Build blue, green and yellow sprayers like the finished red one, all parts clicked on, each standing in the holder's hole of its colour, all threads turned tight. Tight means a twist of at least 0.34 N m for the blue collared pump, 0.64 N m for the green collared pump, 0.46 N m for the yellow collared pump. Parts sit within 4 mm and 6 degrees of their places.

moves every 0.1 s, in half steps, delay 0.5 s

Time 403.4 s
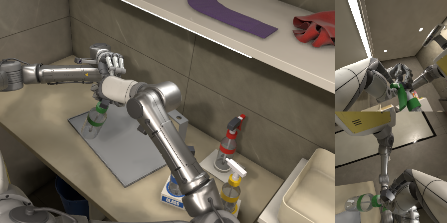C539 R471660453474571565408461506017t516533634i523565636m508566635r489547560e542670351 L473658469522535409468591528003t516464634i517437635m507453579r489457571e376685506

Rt515533486 Lt503473488m500500497r500499497
Rt515533486 Lt501482493i502519492m500500498r500500499
Rt515533486 Lt500496499i501505499m500500501r500500501
Rt515533486 Lt500501500i501499500m500500502
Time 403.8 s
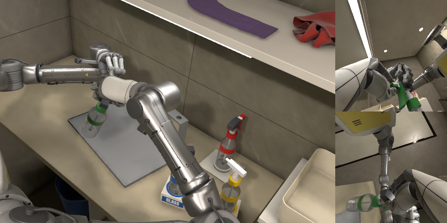C539 R471660453474571565408461506017t516533634i523565636m506566635r489547560e542670351 L473658469522535409468591527001t517462633i518436635m507453574r489456567e376685506

Rt515533486
Rt515533486 Li501499500r500500501
Rt515533486 Lt500500499
Rt515533486 Lt500503500i500497500
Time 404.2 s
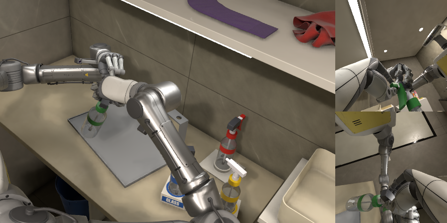C539 R471660453474571565408461506017t516533634i523565636m507566635r489547560e542670351 L473658469522535409468591527002t516463633i517437635m507453571r489456564e376685506

Rt515533486 Lt499508500i499492500m500500503r500500502
Rt515533486 Lt498510501i498489500m500500505r500500504
Rt515533486 Li498493500m500500505r500500504
Rt515533486 Lr500500503
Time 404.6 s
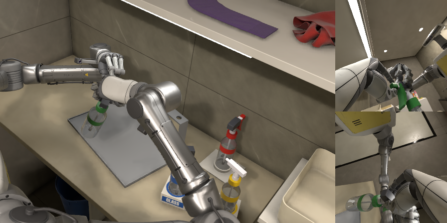C539 R471660453474571565408461506017t516533634i523565636m507566635r489547560e542670351 L473658469522535409468591528005t516465634i518434635m507453573r489456565e376685506

Rt515533486 Lt500501500m500500502r500500502
Rt515533487 L501496504
Rt515533487 L505492524
R504498491500502500500t515533486 L507488541
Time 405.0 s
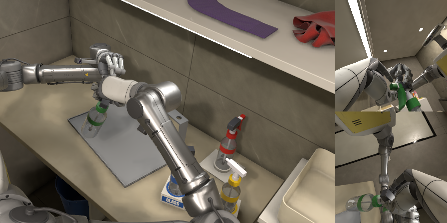C539 R471660453474571565408461506017t516533634i523565636m506566635r489547560e542670351 L473658469522535409468591528017t515473634i517425636m507453577r489456568e376685506

R518496477496508501500t515533486 L507486543
R534494459489516502500t515533487 L506488534
R552494436479524501500t515533487 L503492515
R563496424469532499500t515533487
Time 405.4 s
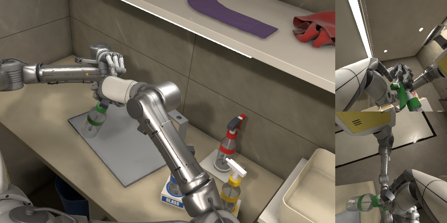C539 R471660453474571565408461506017t516533634i523565636m506566635r489547560e542670351 L473658471522535409468591528020t514475634i516424635m507453580r489456571e376684506

R568498421461538499500t515533487
R568502428455542500500t515533487
R568504438451546499500t515533487
R564506447451550497500t515533487
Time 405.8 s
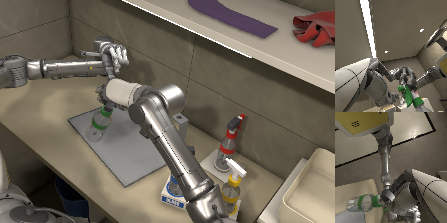C539 R477660448479575563409461516017t516533634i523565636m506566635r489547560e544668345 L475656480522535409468591527020t514475634i516424635m507453580r489456571e380681507

R562506455453552497500t515533487
R562504461456554496500t515533487 L499498498
R561502467458556494500t515533487
R560500471461558493500t515533487e495440503
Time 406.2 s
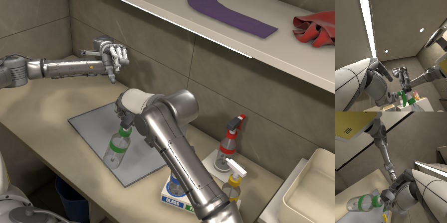C539 R492661431494590542419471551017t516532634i523565636m506566635r489547560e547656326 L475655479522535409468591528020t514475634i516424635m507453580r489456571e380681508

R561498477463560491500t515533487
R562496481468560488500t515533487
R561496485473562485500t515533487
R562494490478564480500t515533486m499485493
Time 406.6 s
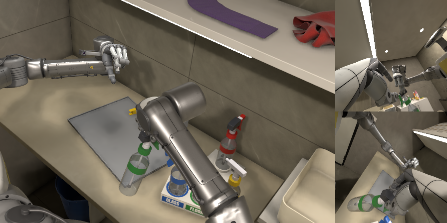C539 R506663421506599509445495584017t516532634i523565636m506565635r489547560e547642318 L475656479522535409468591528020t514475634i516424635m507453580r489456571e380681508

R563494496483564477500t515533486
R563494502487564475500t515533486
R562496508492562472500t515533487m500485493
R562500516499560467500t515533487
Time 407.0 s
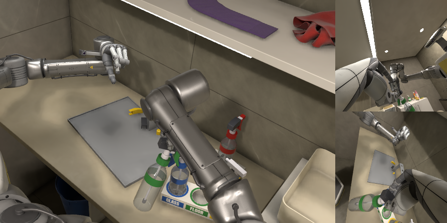C539 R520663415509598480487521597017t516532634i523565636m506565635r489547560e546631319 L475656479522535409468591528020t514475634i516424635m507453580r489456571e380681508

R561510529507558463500t515533486e498494553
R556524540513550460500t515533486e496490554
R548542550517534461500t515533486e499514555
R535554553518520467500t515533486e502534554
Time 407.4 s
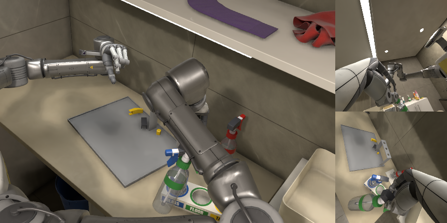C539 R534662414510593464536530588017t516532634i523566636m506565635r489547560e546625325 L475656479522535409468591528020t514475634i516424635m507453580r489456571e380681508

R521550542513508478500t515533486
R508536527507500487500t515533487
R500516510503498495500t515533487
R498504501t515533487
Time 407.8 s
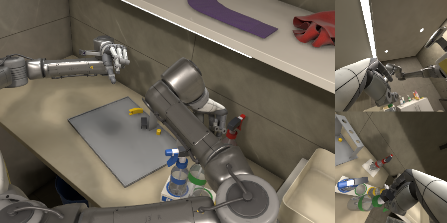C539 R547665420519591464573511567017t516533634i523565636m507566635r489547560e545623334 L475656479522535409468591528020t514475634i516424635m507453580r489456571e380681508

Rt515533486
Rt515533486
Rt514533486
Rt514533486
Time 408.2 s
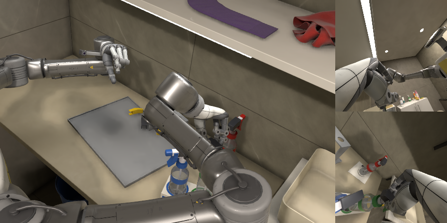C539 R552674428529591470578496563017t516533634i523565636m507566635r489547560e546629342 L475656479522535409468591528020t514475634i516424635m507453580r489456571e380681508

Rt514533486
R497500497t514533486
R497508497500500502500t514533486
R499514498501500504500t514533486
Rt514533486i499481492
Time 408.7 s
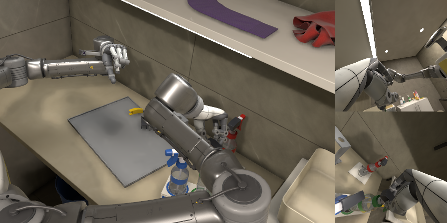C539 R552675429530591470577496563017t516533634i523565636m507566635r489547560e546630342 L475656479522535409468591528020t514475634i516424635m507453580r489456571e380681508

R499500498t514533486
R499496498500500500500t514533487
Rt514533487
R499498498t514533487
Rt514533486
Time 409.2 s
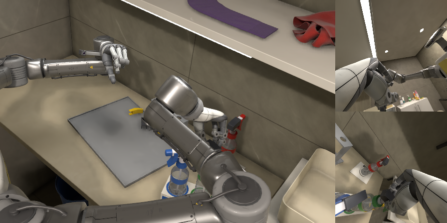C539 R552677429528591470578497563017t516533634i523565636m507566635r489547560e546631342 L475656479522535409468591528020t514475634i516424635m507453580r489456571e380681508

Rt515533486
Rt515533486
Rt515533486
R499498498498500500500t515533486
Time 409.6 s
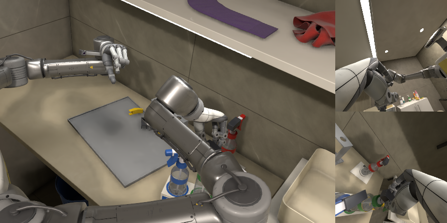C539 R552677429528591470578497563017t516532634i525565636m507566635r489547560e546631342 L475656479522535409468591528020t514475634i516424635m507453580r489456571e380681508

Rt515533486
R499500498t515533486
R499504498500500498500t515533486
R499508498t515533486
R499508498t515533486
R499508498t515533486
R499506498t515533486i497481492
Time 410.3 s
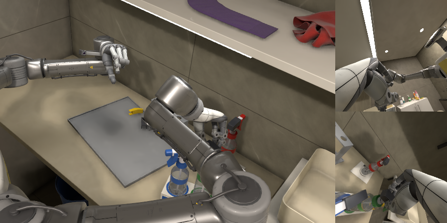C539 R552677429528591469578498563017t516532634i525565635m507566635r489547560e546631342 L475656479522535409468591528020t514475634i516424635m507453580r489456571e380681508

Rt515533486
Rt515533486i498481492
Rt515533486
Rt515533486
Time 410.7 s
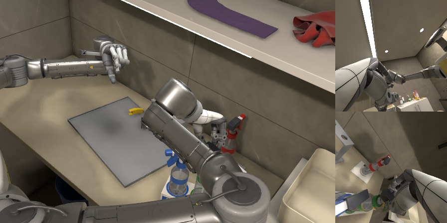C539 R552679429528591469578497563017t516532634i525565635m507566635r489547560e546632343 L475656479522535409468591528020t514475634i516424635m507453580r489456571e380681508

R499502496t515533486
R499514496t515533486
R499524498t515533486
R500530498t515533486
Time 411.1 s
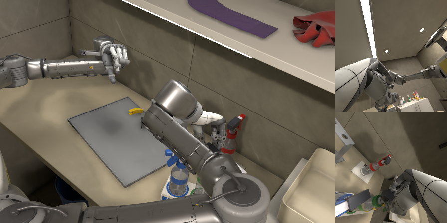C539 R552680429529591470578497563017t516533634i524565636m507566635r489547560e546633343 L475656479522535409468591528020t514475634i516424635m507453580r489456571e380681508

R500528498t515533486
R499524498t515533486
R497514497t515533486
R499504498t515533486
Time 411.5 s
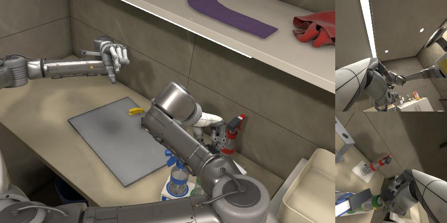C539 R552682429528591470578497563017t516532634i524565635m507566635r489547560e546633342 L475656479522535409468591528020t514475634i516424635m507453580r489456571e380681508

Rt515533486
Rt515533486
Rt515533486
R499494498t515533486
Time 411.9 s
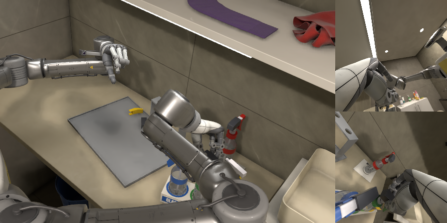C539 R552688429528591469578497563017t516532634i524565635m507566635r489547560e547637343 L475656479522535409468591528020t514475634i516424635m507453580r489456571e380681508

R499482498t516533486
R499474498t516533486
R499474498t516533486
R499482498t516533486
Rt516533486
Rt516533486
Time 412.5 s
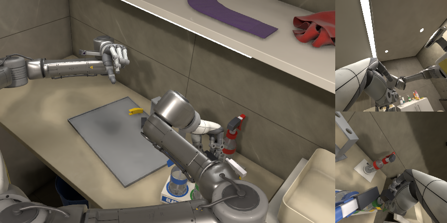C539 R552688429528591469578497563017t516532634i524565635m507566635r489547560e547638343 L475656479522535409468591528020t514475634i516424635m507453580r489456571e380681508

Rt516533486
Rt516533486
Rt516533486
Rt516533486
